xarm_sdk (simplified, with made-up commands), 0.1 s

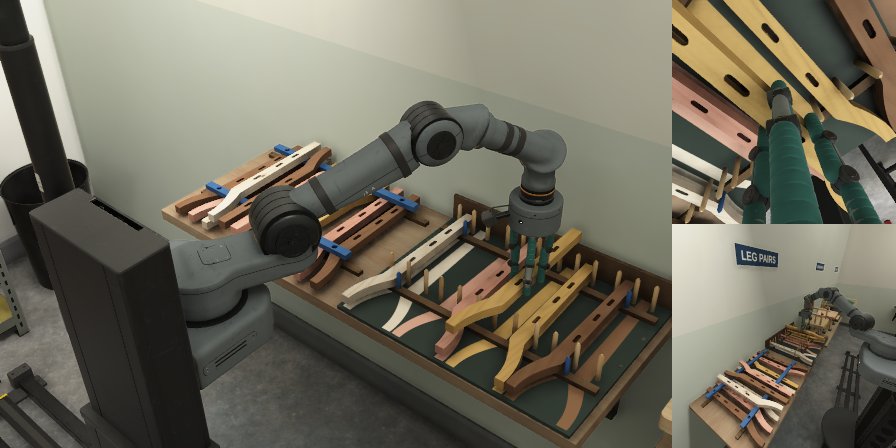R 624 -305 116, 0 0 -100, -1 -100 0, 44. Base. Camera -539 -914 1159, 59 57 -57, 67 -74 -5
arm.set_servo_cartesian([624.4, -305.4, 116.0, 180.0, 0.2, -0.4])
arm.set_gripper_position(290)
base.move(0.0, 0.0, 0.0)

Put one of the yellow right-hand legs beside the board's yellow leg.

arm.set_servo_cartesian([624.6, -304.1, 116.7, 179.8, 0.2, -0.4])
arm.set_gripper_position(212)
base.move(0.0, -0.1, 0.0)
